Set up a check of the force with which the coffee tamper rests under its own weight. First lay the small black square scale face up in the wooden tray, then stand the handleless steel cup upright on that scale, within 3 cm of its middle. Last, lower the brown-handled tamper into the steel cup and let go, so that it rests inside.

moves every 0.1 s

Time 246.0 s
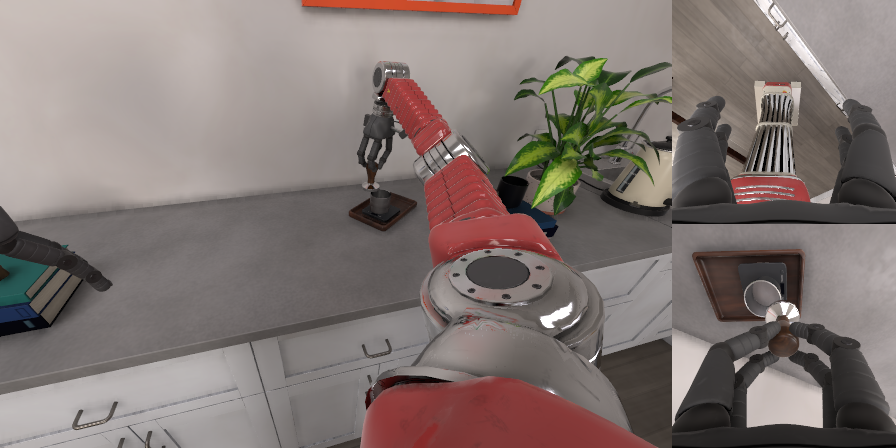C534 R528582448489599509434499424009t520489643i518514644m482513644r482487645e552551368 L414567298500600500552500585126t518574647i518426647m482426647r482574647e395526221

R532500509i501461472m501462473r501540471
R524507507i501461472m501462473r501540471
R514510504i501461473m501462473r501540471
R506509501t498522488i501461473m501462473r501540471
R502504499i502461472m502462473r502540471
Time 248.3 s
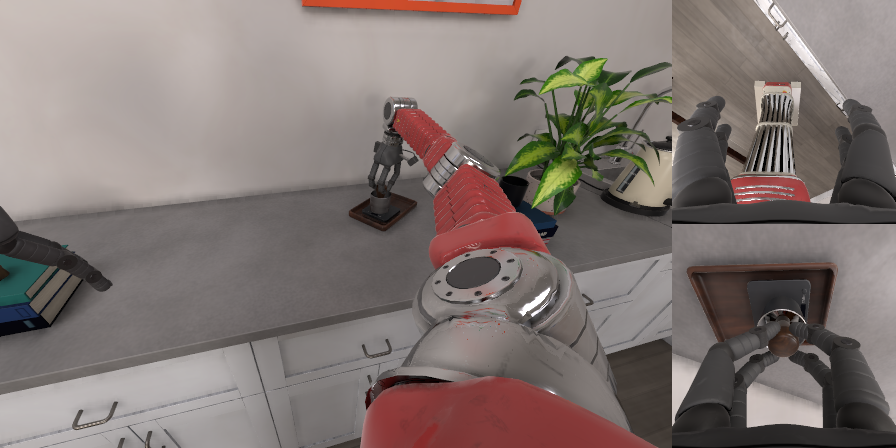C534 R538602451490599509434500425009t520489644i518514644m482513644r482486645e557555366 L414567298500600500552500585126t518574647i518426647m482426647r482574647e395526221

R501502499i503460472m503462472r503540471
Ri503461472m503462473r503540471
Ri503461472m503462473r503540471
Ri503461472m503462472r503540471
R501500500t498516492i502468481m502469481r502532480
Rt499506498i501488495m501489495r501512495
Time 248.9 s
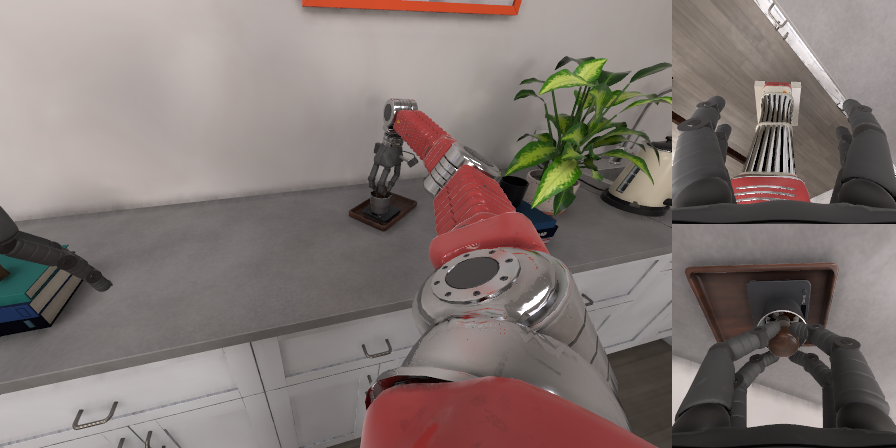C534 R538603451489599509434500425009t520489644i518514644m482513644r482486645e557556366 L414567298500600500552500585126t518574647i518426647m482426647r482574647e395526221

R500499500t500499500i500501500m500501500r500499500
R500498500
Rt500499500i500501500m500501500r500499500
R501497499i500501500m500501500
Rt499498500i500503500m500503500r500498500
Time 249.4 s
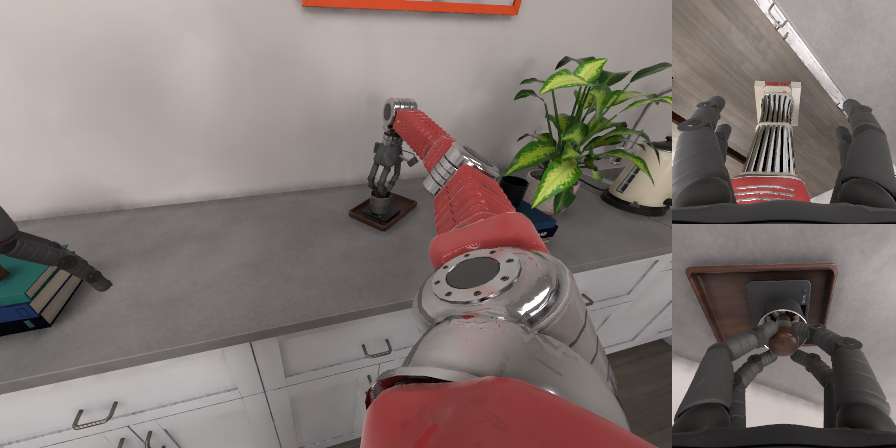C534 R538602451490599509434500424013t520486644i518515645m482515645r482484645e557555366 L414567298500600500552500585126t518574647i518426647m482426647r482574647e395526221

Rt499491501i500509501m500509501r500492501
R500498500t498484502i500515502m500514501r500486501
Rt499484502i500511502r500486501
Rt499492501i500506501m500507501r500493500
R501497500r500498500
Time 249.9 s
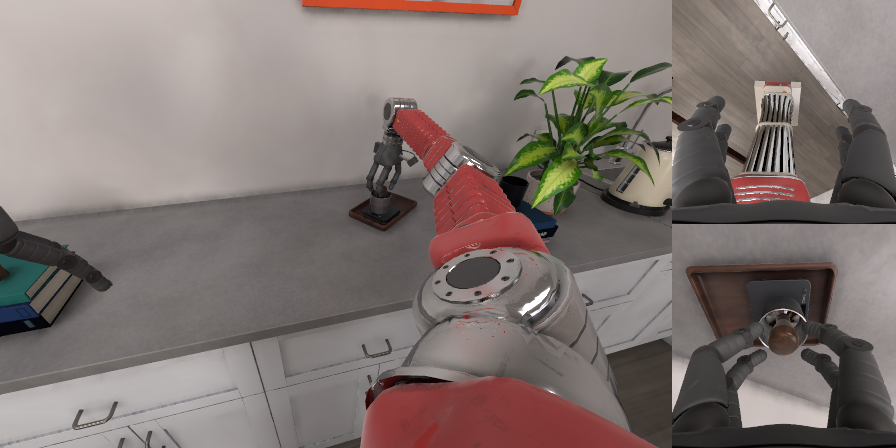C534 R538602451490599509434500424043t518470646i518528647m482529646r482470646e557555366 L414567298500600500552500585126t518574647i518426647m482426647r482574647e395526221

R501489499
R501479498
R501467494
R501459489
R502459477
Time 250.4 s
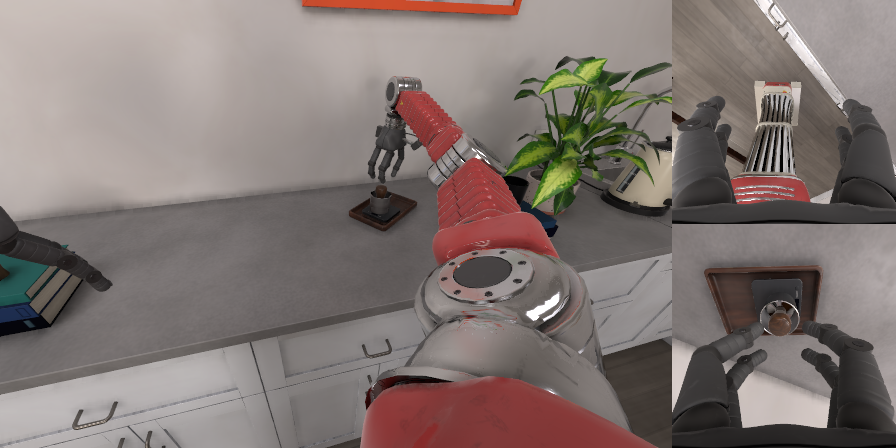C534 R538588448490599509434500425042t518470646i518528647m482529647r482471646e559552366 L414567298500600500552500585126t518574647i518426647m482426647r482574647e395526221

R501463466
R501471458500500500500
R500479456e549453468
R500484457e538461470
R501487462e528474475
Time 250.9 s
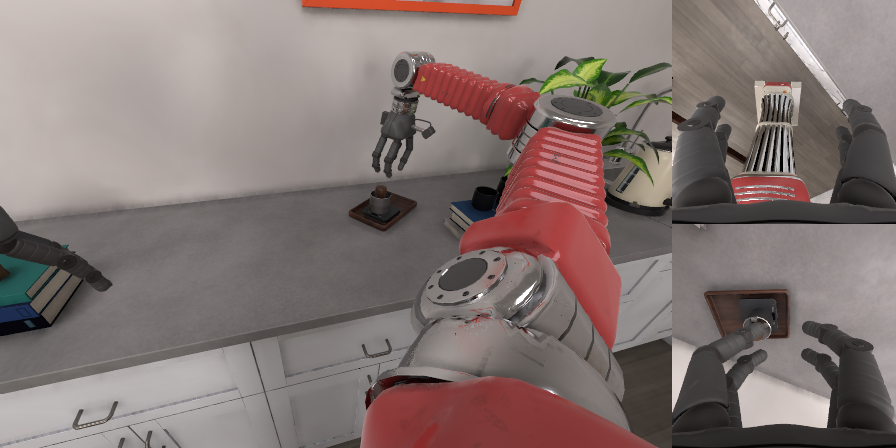C534 R538576429491599510434502425042t518471646i518528647m482529647r482471646e582534353 L414567298500600500552500585126t518574647i518426647m482426647r482574647e395526221

R501490469
R501493478
R501495487
hold
R500499499
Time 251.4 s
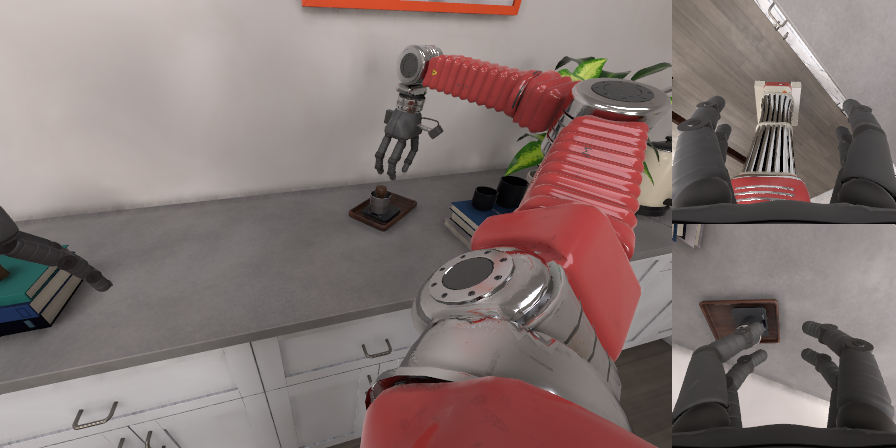C534 R538573419490599509434501425042t518471646i518528647m482529647r482471646e589528346 L414567298500600500552500585126t518574647i518426647m482426647r482574647e395526221

hold
hold
hold
hold
hold
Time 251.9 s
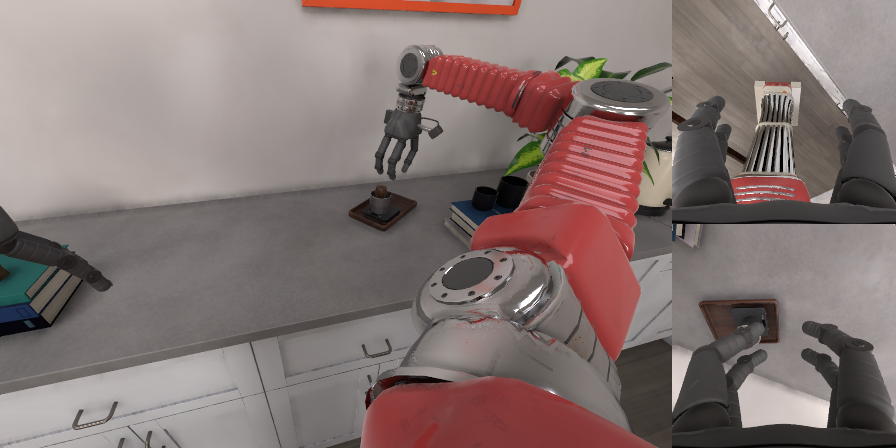C534 R538573419490599509434500425042t518471646i518528647m482529647r482471646e589528346 L414567298500600500552500585126t518574647i518426647m482426647r482574647e395526221

hold
hold
hold
hold
hold
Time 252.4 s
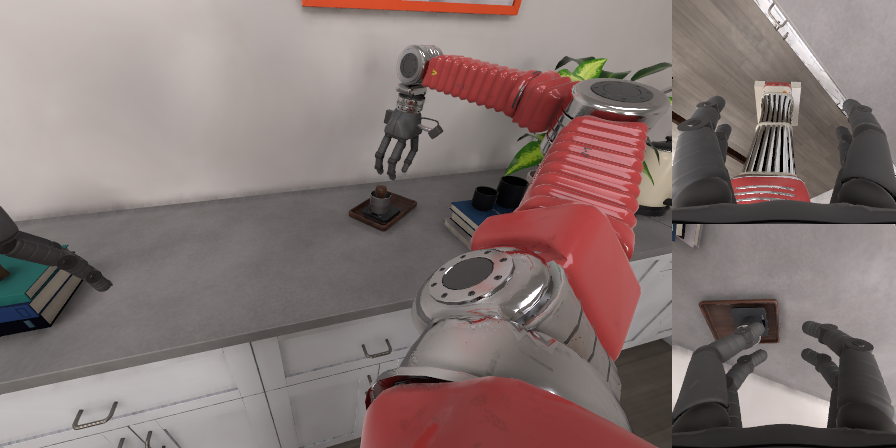C534 R538573419490599509434500425042t518471646i518528647m482529647r482471646e589528346 L414567298500600500552500585126t518574647i518426647m482426647r482574647e395526221

done
